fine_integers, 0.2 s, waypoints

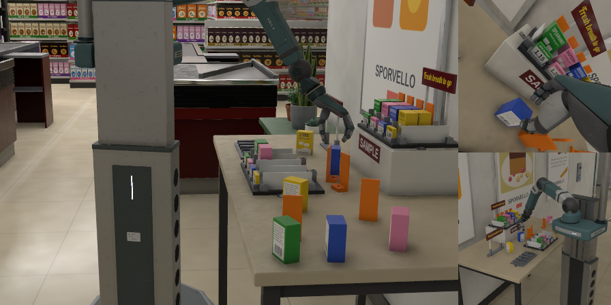R -89 -647 956, -18 -1 -98, -1 -100 1, 45, tips 15 17 125, 21 77 126, 4 77 125. Base. Camera -1919 -604 1348, 96 15 -24, 16 -99 1
-8895,-64720,95558,31195,-132,-2765,4525,1522,1672,12451,2109,7714,12569,429,7679,12498,0,0,0

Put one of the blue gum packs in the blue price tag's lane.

-8960,-65077,95132,31156,-229,-2694,4455,1533,1593,12458,2103,7654,12569,432,7722,12590,-4,0,9
